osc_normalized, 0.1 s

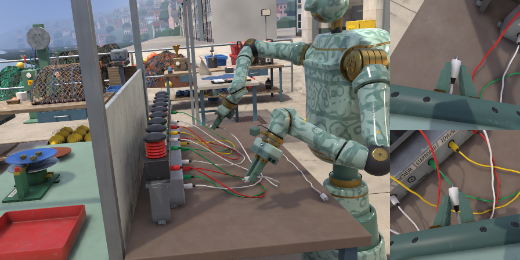R 494 -305 154, 50 -29 -82, -50 -87 0, 16. L 443 298 132, 56 12 -82, 23 -97 1, 16. Base. Camera 645 1420 593, -3 -97 -25, -100 5 -7

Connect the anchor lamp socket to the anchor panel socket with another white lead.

[0.077, 0.032, -0.003, -0.005, 0.006, 0.111, 1.00, 0.106, -0.100, 0.034, -0.003, 0.001, -0.036, 1.00, 0.000, 0.000, 0.000]
